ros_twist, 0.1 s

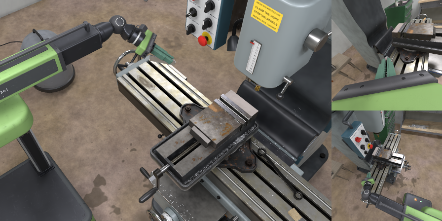R 242 788 1057, 70 48 -53, 57 -82 0, 5. Camera 995 102 2047, -45 40 -80, 65 76 1

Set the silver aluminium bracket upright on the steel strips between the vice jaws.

twist: {linear: {x: 0.233, y: 0.020, z: -0.001}, angular: {x: 0.00, y: 0.00, z: -0.33}}
gripper: {position: 0.000}
